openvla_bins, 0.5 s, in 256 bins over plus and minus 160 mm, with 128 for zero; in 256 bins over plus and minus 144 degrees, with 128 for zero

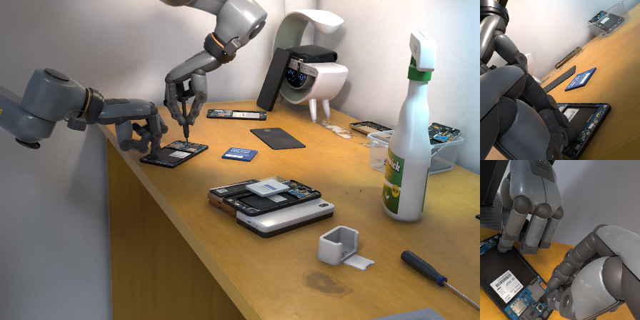R -105 -82 1195, -3 94 33, -99 -8 15, 0, tips 17 38 122, 24 53 124, 6 56 125, -14 43 56. L -155 -18 1146, 39 77 50, -79 56 -24, 0, tips 23 -44 81, 23 -38 119, 6 -44 75, -13 -40 67. Base. Camera 377, 4 -95 -32

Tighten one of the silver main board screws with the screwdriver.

132 127 130 126 176 144 0 128 128 128 128 128 128 128 128 128 128 128 128 128 128 128 128 128 128 0 128 128 128 128 128 128 128 128 128 128 128 128 128 128 128
